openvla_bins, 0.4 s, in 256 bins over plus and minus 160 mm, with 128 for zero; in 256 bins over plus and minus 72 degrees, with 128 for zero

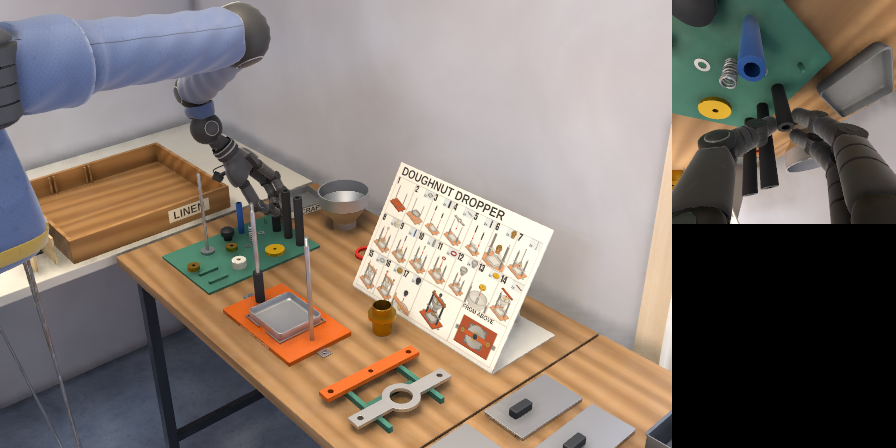R -152 -48 2091, 59 68 43, 23 -65 72, 16, tips 0 -19 177, 15 19 179, -15 19 178. Base. Camera 1036, -3 -88 -48

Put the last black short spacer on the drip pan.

128 128 128 128 128 128 0 128 140 122 128 120 124 128 121 124 128 128 128
